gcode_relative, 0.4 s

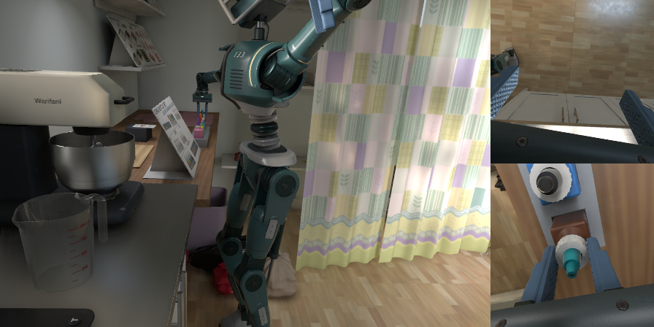R 41 -795 970, 0 0 -100, 95 -32 0, 32. L 143 608 1382, -29 13 -95, 42 91 0, 110. Base. Camera 533 1240 1321, -34 -89 -30, -94 34 5

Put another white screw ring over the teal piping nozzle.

T1 G91 G1 X0.6 Y-1.2 Z-0.2 A0.5 B0.2 C-44.3 S22.3
